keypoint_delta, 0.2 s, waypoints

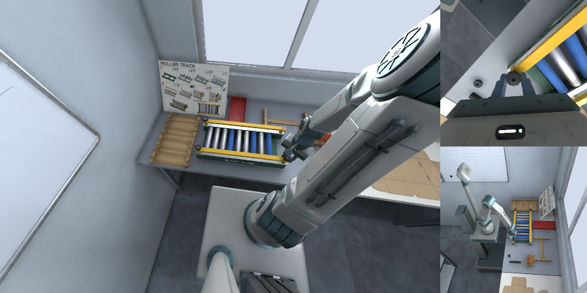R 322 621 321, 1 100 0, -69 0 72, 30. Base. Camera 732, 0 85 52, 100 0 0

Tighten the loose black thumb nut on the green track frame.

R501500500471500517528500484 B500500500
